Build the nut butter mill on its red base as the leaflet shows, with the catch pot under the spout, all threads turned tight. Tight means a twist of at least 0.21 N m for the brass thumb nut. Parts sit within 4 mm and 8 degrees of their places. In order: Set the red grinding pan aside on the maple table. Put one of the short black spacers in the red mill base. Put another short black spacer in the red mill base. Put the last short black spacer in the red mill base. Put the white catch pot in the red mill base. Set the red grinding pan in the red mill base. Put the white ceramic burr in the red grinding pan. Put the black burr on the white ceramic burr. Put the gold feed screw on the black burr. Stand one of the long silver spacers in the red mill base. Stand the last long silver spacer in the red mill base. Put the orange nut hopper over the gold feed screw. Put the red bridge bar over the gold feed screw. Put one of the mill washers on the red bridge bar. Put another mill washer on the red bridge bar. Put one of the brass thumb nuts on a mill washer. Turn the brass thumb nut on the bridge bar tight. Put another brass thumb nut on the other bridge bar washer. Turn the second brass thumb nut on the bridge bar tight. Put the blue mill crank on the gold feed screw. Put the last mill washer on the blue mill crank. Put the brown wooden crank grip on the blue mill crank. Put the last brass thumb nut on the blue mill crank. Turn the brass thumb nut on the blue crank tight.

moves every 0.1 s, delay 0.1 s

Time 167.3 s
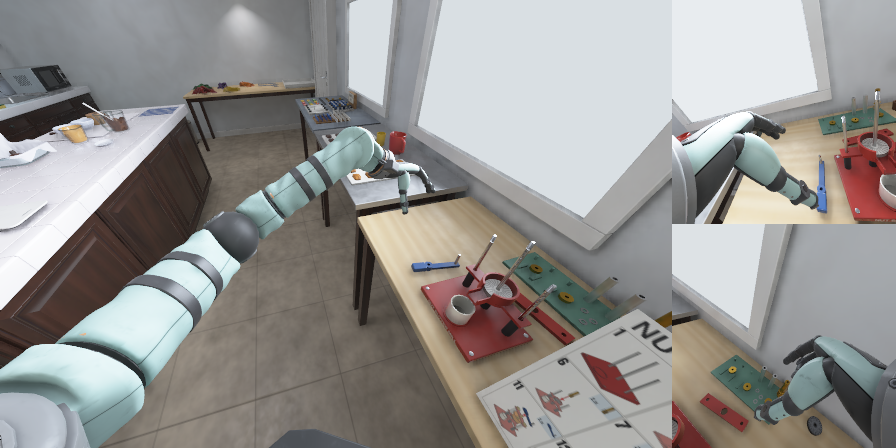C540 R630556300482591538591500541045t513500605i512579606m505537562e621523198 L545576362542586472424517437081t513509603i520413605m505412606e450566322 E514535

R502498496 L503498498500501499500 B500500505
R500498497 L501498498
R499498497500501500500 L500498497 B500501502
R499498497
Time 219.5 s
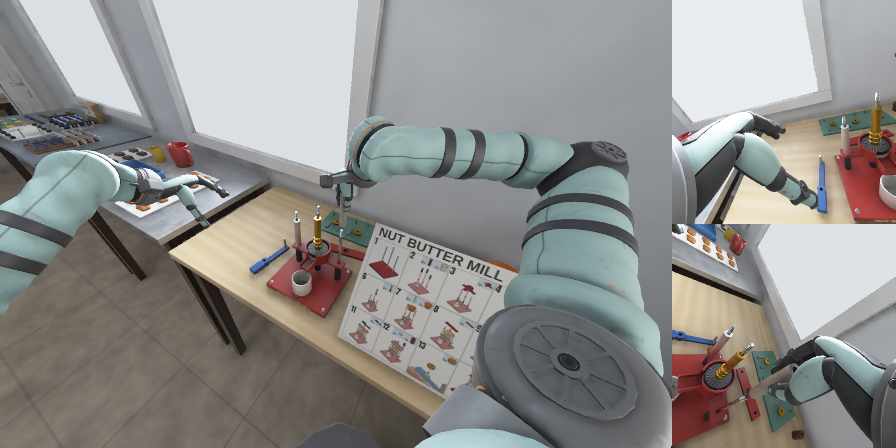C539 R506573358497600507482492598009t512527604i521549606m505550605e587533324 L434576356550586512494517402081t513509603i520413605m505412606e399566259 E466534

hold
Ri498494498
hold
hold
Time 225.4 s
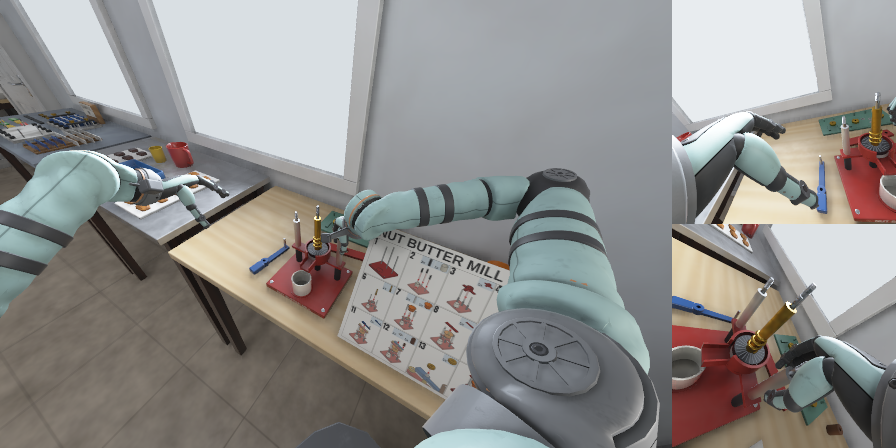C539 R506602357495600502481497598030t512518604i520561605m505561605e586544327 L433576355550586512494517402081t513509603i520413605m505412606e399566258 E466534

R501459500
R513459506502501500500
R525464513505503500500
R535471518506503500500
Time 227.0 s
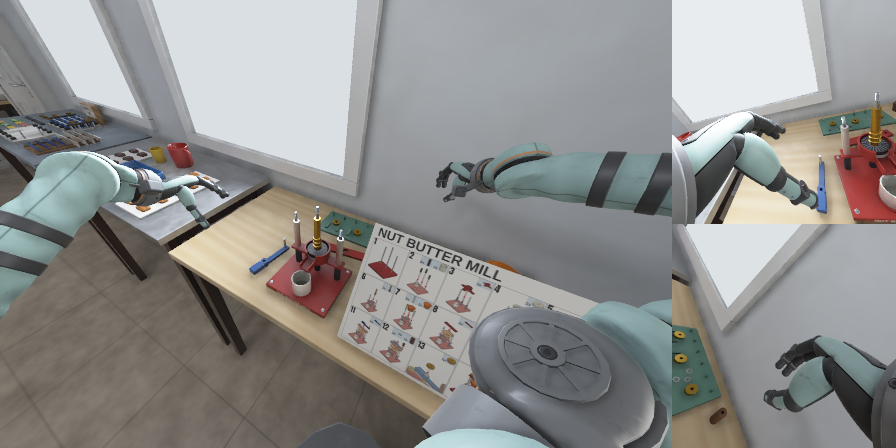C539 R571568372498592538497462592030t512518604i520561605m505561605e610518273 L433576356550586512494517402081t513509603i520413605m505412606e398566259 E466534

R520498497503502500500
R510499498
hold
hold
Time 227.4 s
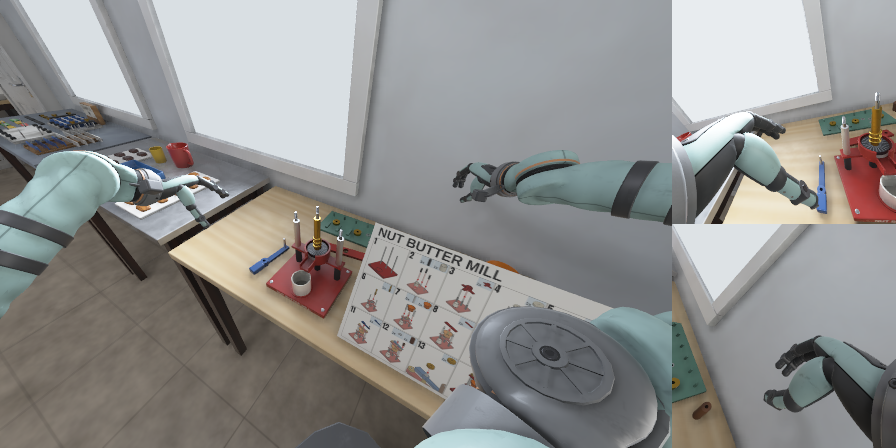C539 R579568371499591542499458591030t512518604i520561605m505561605e611519267 L433576356550586512494517402081t513509603i520413605m505412606e398566259 E466534

hold
R498498499 L499498498
R497498499 L498498497 B500500499
R496498500500499500500 L496499497500499500500 B499500497
R494498501 L494499496 B499499495
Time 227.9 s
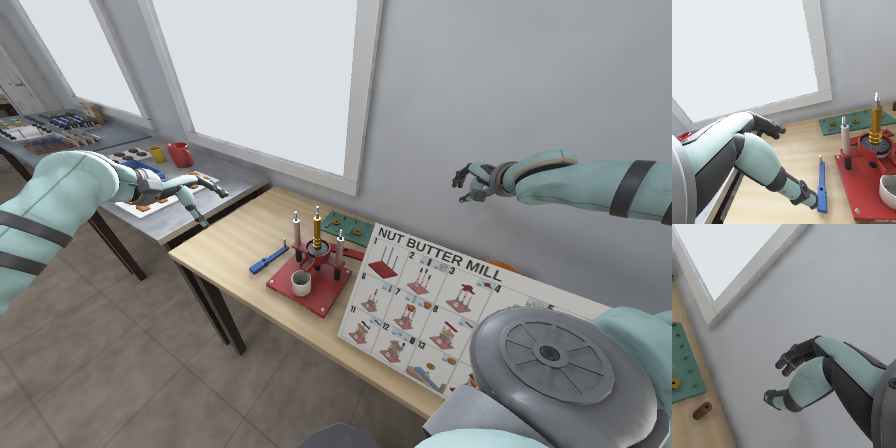C539 R578568371499591542499458591030t512518604i520561605m505561605e611519267 L433576356550586512494517402081t513509603i520413605m505412606e398566259 E466534

R492498502501499500500 L492498495500499500500 B499499494
R489498503501498500500 L491498495500498500500 B499499492
R487498504500498500500 L489499494500498500500 B498499490
R486498505500498500500 L487498493500498500500 B498498489
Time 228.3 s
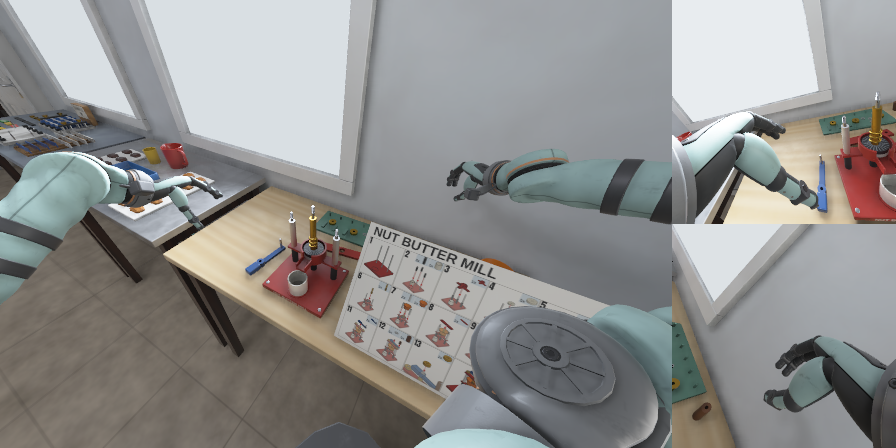C539 R575568373498591542497458591030t512518604i520561605m505561605e611519270 L430576354549586513496517402081t513509603i520413605m505412606e396567257 E466534

R484498505500497500500 L486498492500497500500 B498498488
R482498506500497500500 L485499491500497500500 B498498486
R480498506500497500500 L483499490500497500500 B498498485
R478498506501497500500 L482498490500497500500 B497498484
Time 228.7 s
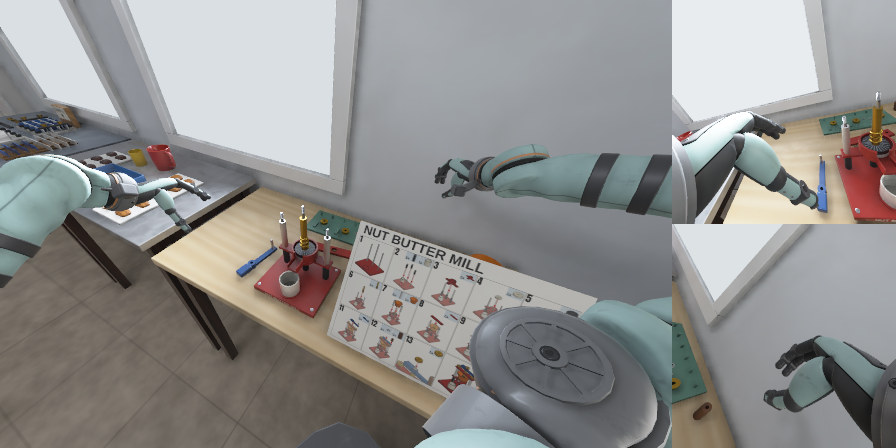C539 R568568376497591542494458591030t512518604i520561605m505561605e611520276 L424576352549586515500517401081t513509603i520413605m505412606e393568253 E466534

R477498507501496500500 L480498489500497500500 B497498483
R476498507500496500500 L479498487500496500500 B497498482
R475498507500496500500 L478498487500496500500 B497498480
R472498507500496500500 L478499487500496500500 B496497479
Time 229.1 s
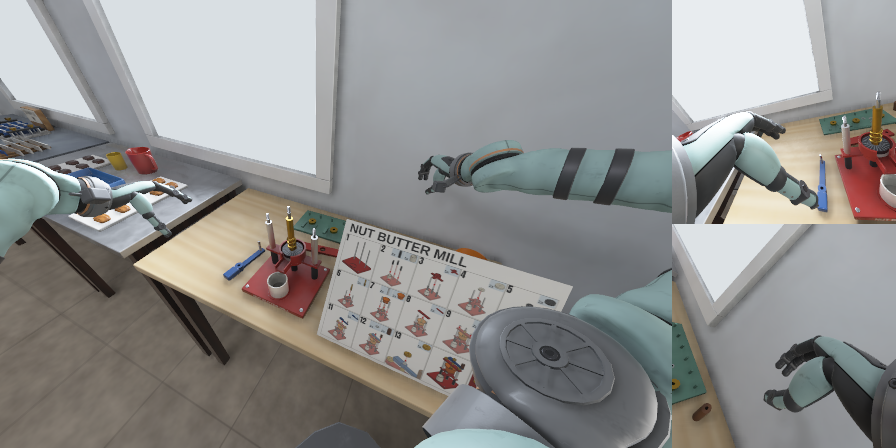C539 R558568380495591541489458590030t512518604i520561605m505561605e610522284 L415576348548586518506517402081t513509603i520413605m505412606e388568248 E466534

R471498507500496500500 L478499485500496500500 B496497479
R471498507501495500500 L477499484500496500500 B496497478
R470498506501495500500 L476498484500495500500 B497497477
R468498506500495501500 L475498483500495500500 B496497477
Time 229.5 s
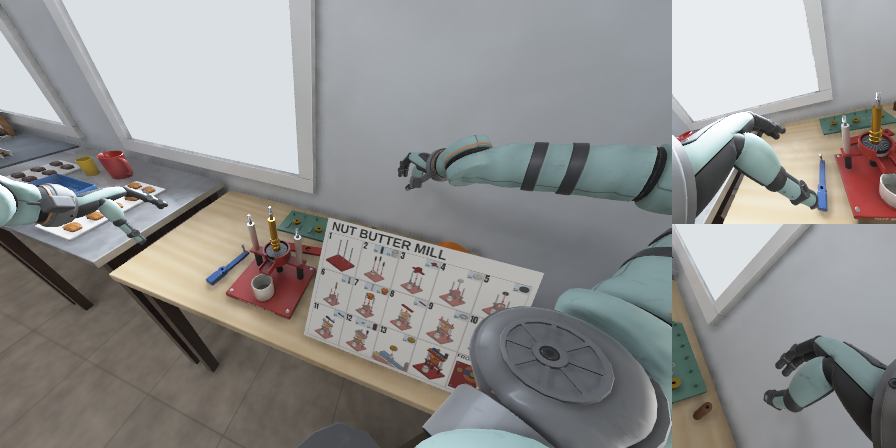C539 R546568384492591541483458589030t512518604i520561605m505561605e607524294 L405576342546586521512517402081t513509603i520413605m505412606e383569241 E466534

R467498506500495501500 L475499482500495500500 B496497477
R467498505501495500500 L476499481500495500500 B496497476
R467498504501495500500 L476498481500496500500 B496497476
R467498504500495500500 L476498481500496500500 B496497476
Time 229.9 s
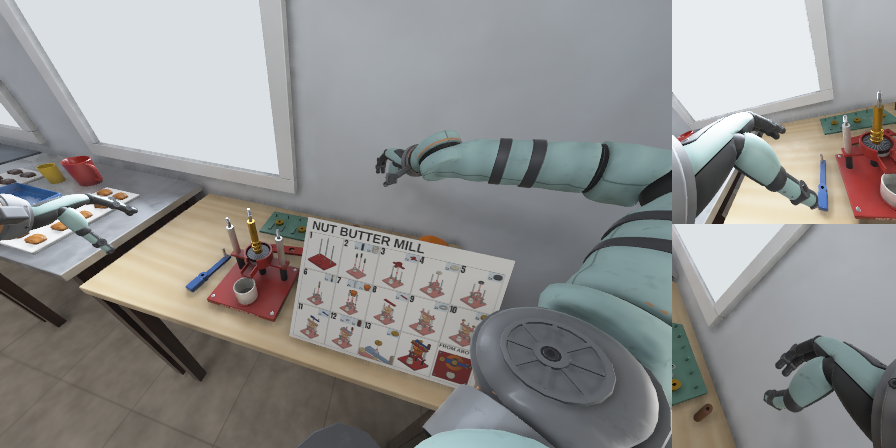C539 R532568387489591540476458588030t512518604i520561605m505561605e603528306 L394576335545586525520517403081t513509603i520413605m505412606e379570233 E466534

R467498503500495500500 L477499480500495500500 B496497476
R467498503501495500500 L477499480500495500500 B496497475
R466498502501495500500 L478498479500495500500 B496497476
R467498501500495500500 L479498479500495500500 B496497476
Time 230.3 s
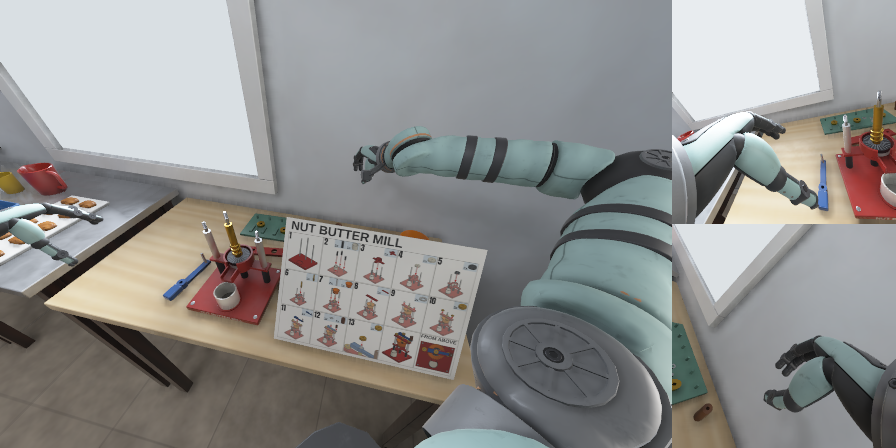C539 R515568390486591540469458585030t512518604i520561605m505561605e595533317 L383576326542586528527517405081t513509603i520413605m505412606e375570223 E466534

R468498501500495501500e479504519 L479498479500495500500 B496497477
R469498500500495501500e480504517 L480499480500496500500 B496497477
R470498499500495500500 L481499480500496500500 B496497478
R471499499500496500500 L482499480500496500500 B497497479
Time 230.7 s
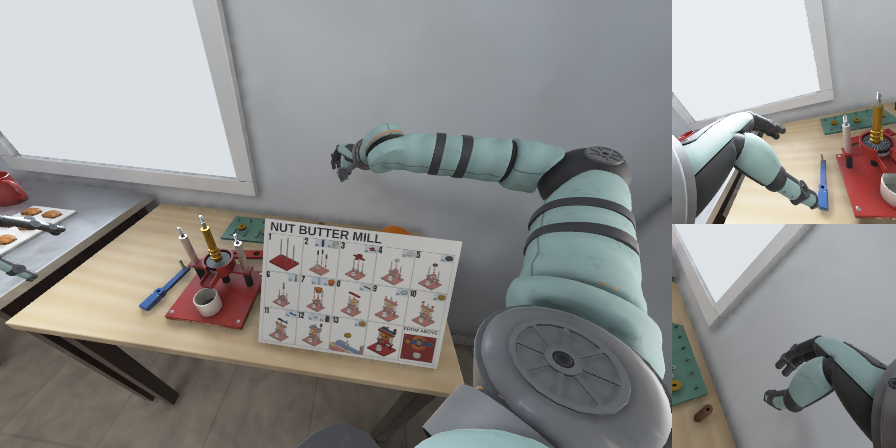C539 R502568390483591538463458583030t512518604i520561605m505561605e587535324 L374576319540586531533518407081t513509603i520413605m505412606e373569215 E466534

R472498499501496500500 L483499480500496500500 B497497480
R473499499501496500500 L484499482500496500500 B497497480
R475498498500496501500 L485499482500496500500 B497498481
R477498498500496501500 L487498483500496500500 B497498483
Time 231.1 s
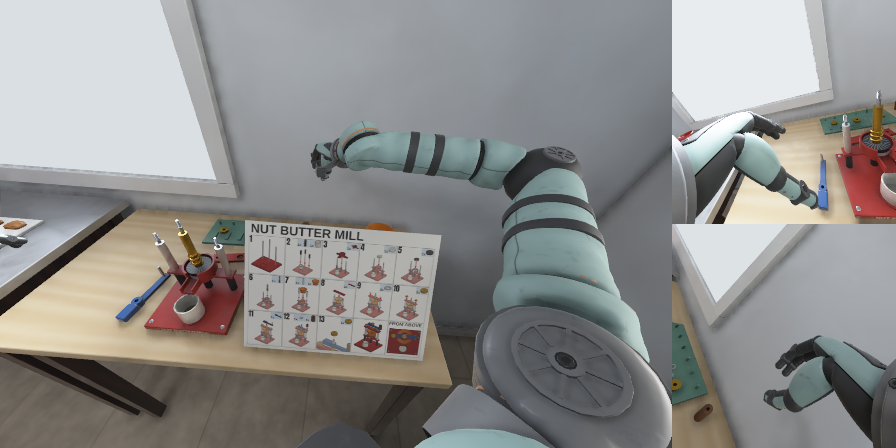C539 R490568391481591537458458581030t512518604i520561605m505561605e579537330 L367576311538586533539518410081t513509603i520413605m505412606e372569207 E466534

R478498497501497500500 L488498483500497500500 B497498484
R480498497501497500500 L489499484500497500500 B497498485
R482499497500497500500 L490498486500497500500 B497498486
R484499498500498500500 L491498488 B498498488
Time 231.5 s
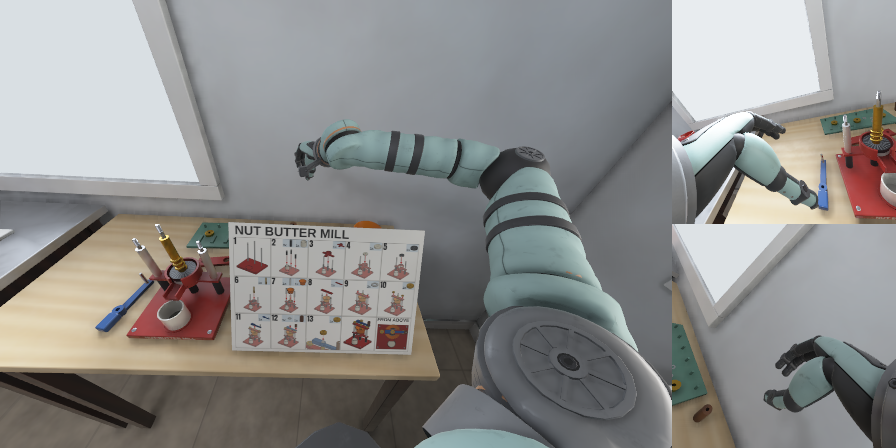C539 R480568390479591536454458578030t512518604i520561605m505561605e572539334 L361576304537586536544518412081t513509603i520413605m505412606e371568200 E466534

R486498498500498500500 L493498489500498500500 B499499489
R487498498500498500500 L494499491 B499499490
R489499498500498501500 L494499492500498500500 B498499492
R493499498 L496499492 B498499494
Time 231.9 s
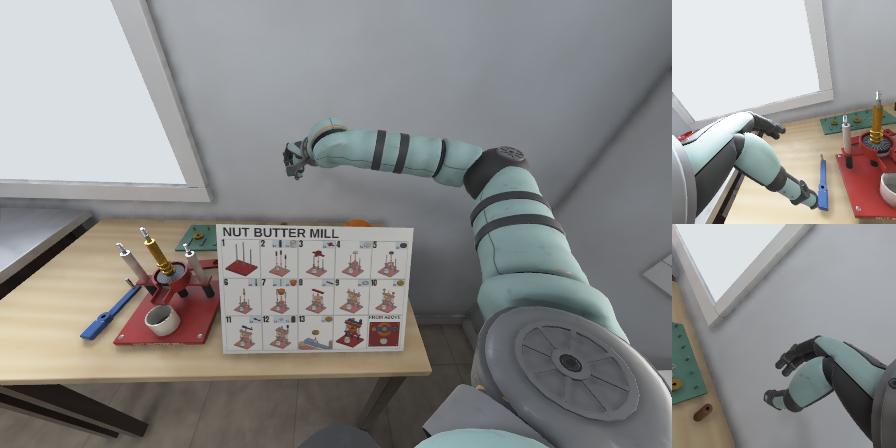C539 R473568390478591535451458577030t512518604i520561605m505561605e566540336 L357576300536586537546518413081t513509603i520413605m505412606e371567196 E466534

R496498498500499500500 L499498493500499500500 B499499495
R497498498 L500497496
B500500499
L499499500
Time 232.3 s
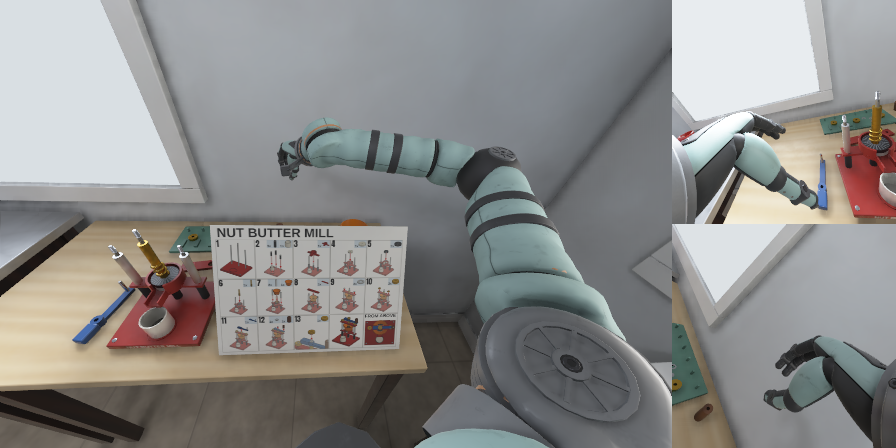C539 R470568389477591535450458576030t512518604i520561605m505561605e564541337 L355576298535586537548518414081t513509603i520413605m505412606e371566194 E466534

L500499499
R501498498
hold
hold
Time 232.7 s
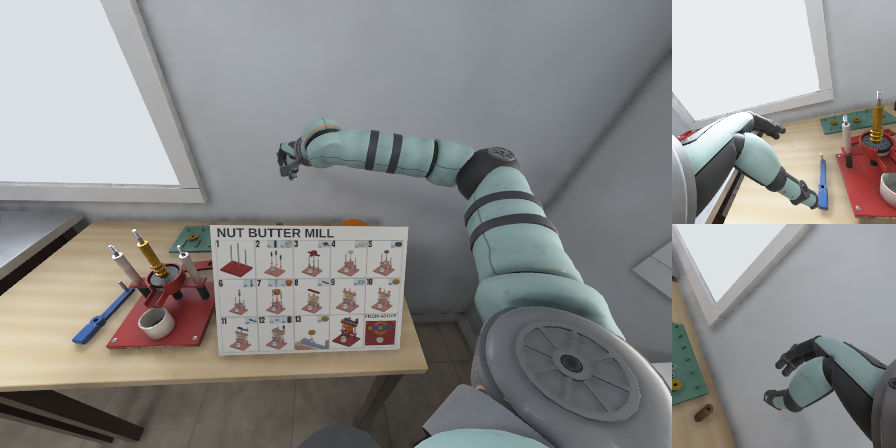C539 R470568389477591535450458576030t512518604i520561605m505561605e564541337 L355576298535586537548518414081t513509603i520413605m505412606e371566194 E466534

hold
hold
E503499
E521498
E551497
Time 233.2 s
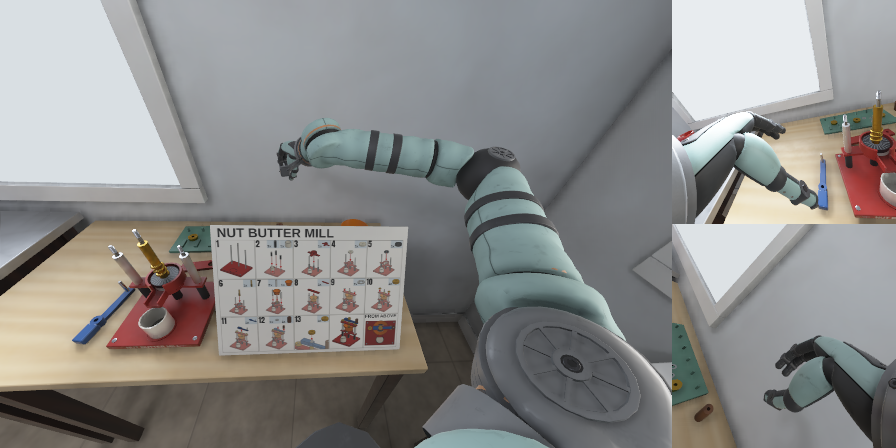C539 R470568389477591535450458576030t512518604i520561605m505561605e565541337 L355576298535586537548518414081t513509603i520413605m505412606e371566194 E466534

E583495
E606493
E612493
E598494
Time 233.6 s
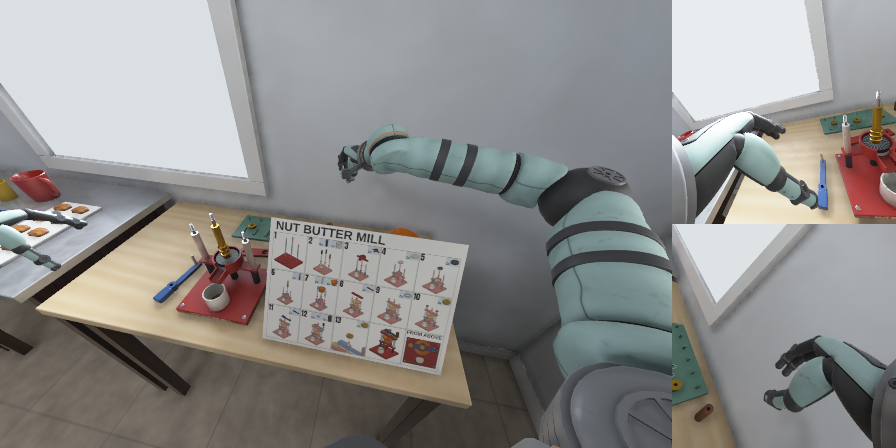C539 R517568390488591540475458587030t512518604i520561605m505561605e593541313 L381576336544586525521518404081t513509603i520413605m505412606e366566232 E483533

E567496
hold
hold
hold
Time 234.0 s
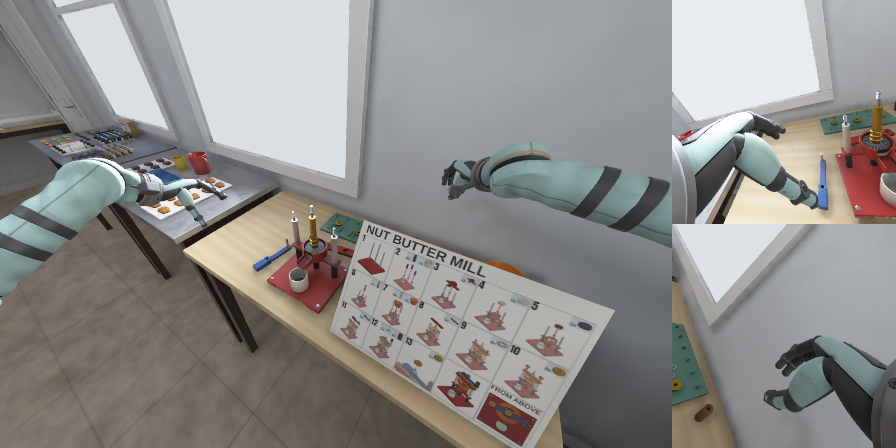C538 R570568373502591542505458591030t512518604i520561605m505561605e615541275 L424576368550586509487518402081t513509603i520413605m505412606e375567276 E503532

hold
hold
hold
R508501494501500500500t500501500i500499500m500499500
R517504488502500500500t500502500
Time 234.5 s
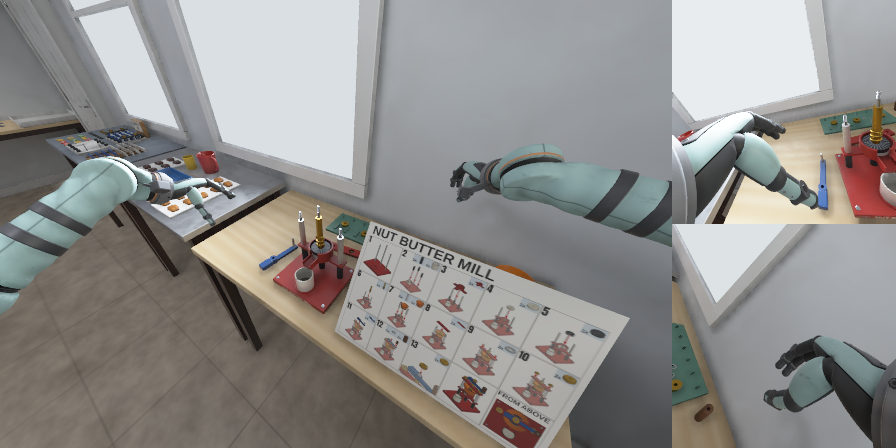C538 R572568372503591542507458591030t512518604i520561605m505561605e616541273 L426576369551586508486518403081t513509603i520413605m505412606e375567277 E504532

R527507482502500500500t501507499i499497499m500497499
R534510477503500500500t500501500i499500500m500499500
R539512473504500500500t500504500i500498500m500498500
R542513472504500500500t500498501i500500501m500500501
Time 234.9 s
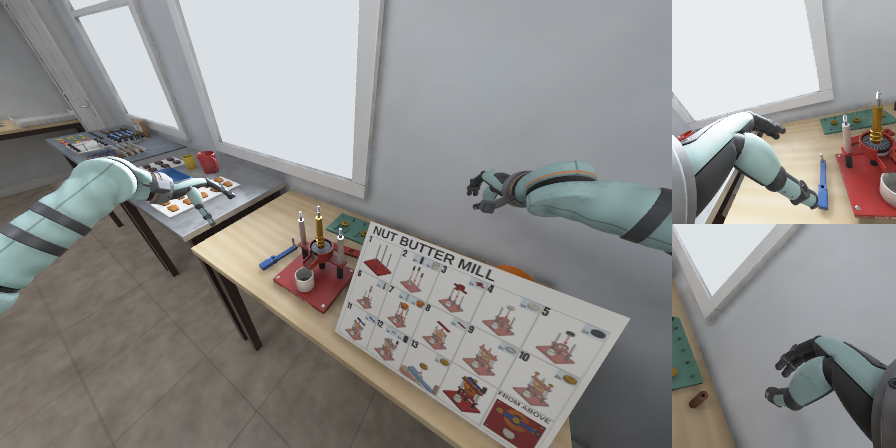C538 R583571365503589545507455589024t513522604i520559605m505559605e623542263 L426576369551586508486518403081t513509603i520413605m505412606e375567277 E504532

R542513472503501500500t500501500m500499500
R542514472503501499500t500498500m500501500
R542515472504500499500i500499500
R542516472504500500500
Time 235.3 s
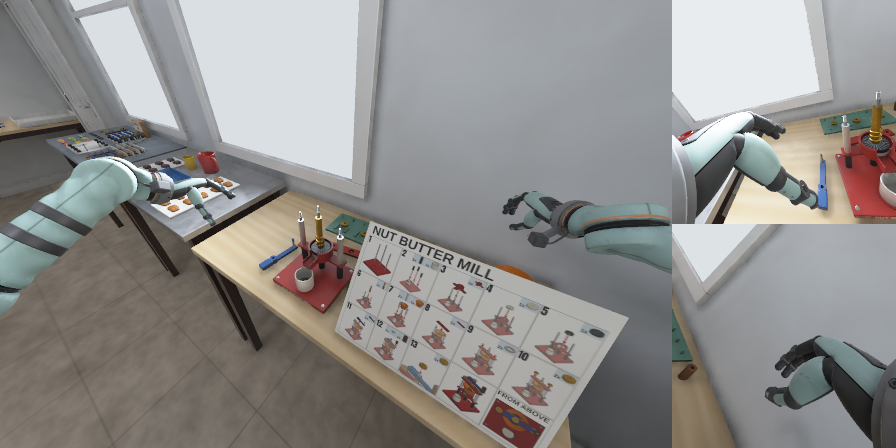C538 R601578354504587550507450586024t513522604i520559606m505558605e628540245 L426576369551586508486518403081t513509603i520413605m505412606e375567278 E504532

R539521474503500500500
R535529477503501500500
R526538482
R517545488501500499500
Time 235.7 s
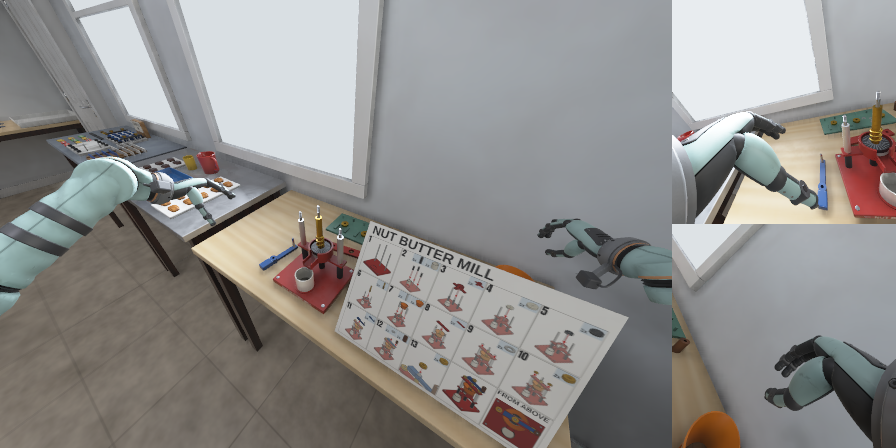C538 R618588343504584555507445583026t513520604i520558606m505559605e630537233 L426576370551586508486518403081t513509603i520413605m505412606e375567278 E504532

R508549494e504525509
R502549497501500500500
R500545499
R500539498
